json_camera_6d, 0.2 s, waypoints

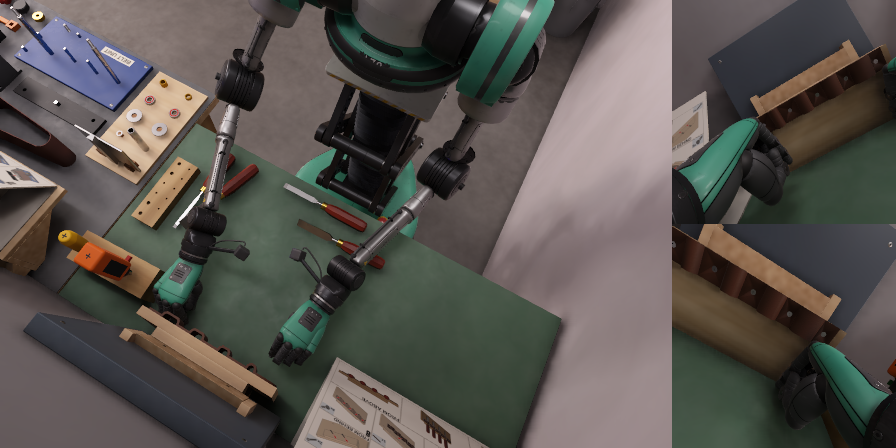R -329 208 862, -15 81 57, -38 48 -79, 0, tips 21 44 80, 17 48 124, 6 44 74, -10 40 66, -22 39 60. L -127 265 813, -52 71 47, 32 -35 88, 0, tips 21 -44 80, 17 -48 124, 6 -44 75, -10 -40 66, -22 -39 60. Base. Camera 1732, 4 -33 -94
{"right": {"position": [-0.329, 0.208, 0.862], "rotation": [0.910, 0.340, -0.237, -0.384, 0.480, -0.789], "gripper": 0.000, "thumb": [0.021, 0.044, 0.080], "index": [0.017, 0.048, 0.124], "middle": [0.006, 0.044, 0.074], "ring": [-0.010, 0.040, 0.066], "little": [-0.022, 0.039, 0.060]}, "left": {"position": [-0.127, 0.265, 0.813], "rotation": [-0.788, -0.614, 0.043, 0.322, -0.351, 0.879], "gripper": 0.000, "thumb": [0.021, -0.044, 0.080], "index": [0.017, -0.048, 0.124], "middle": [0.006, -0.044, 0.075], "ring": [-0.010, -0.040, 0.066], "little": [-0.022, -0.039, 0.060]}, "base": [0.000, 0.000, 0.000]}

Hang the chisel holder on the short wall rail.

{"right": {"position": [-0.330, 0.207, 0.862], "rotation": [0.910, 0.340, -0.237, -0.384, 0.479, -0.789], "gripper": 0.000, "thumb": [0.021, 0.044, 0.080], "index": [0.017, 0.048, 0.125], "middle": [0.006, 0.044, 0.075], "ring": [-0.010, 0.040, 0.066], "little": [-0.022, 0.038, 0.060]}, "left": {"position": [-0.129, 0.250, 0.788], "rotation": [-0.773, -0.630, 0.074, 0.254, -0.200, 0.946], "gripper": 0.000, "thumb": [0.021, -0.045, 0.080], "index": [0.017, -0.047, 0.124], "middle": [0.006, -0.043, 0.075], "ring": [-0.010, -0.040, 0.066], "little": [-0.022, -0.038, 0.061]}, "base": [0.000, 0.000, -0.001]}
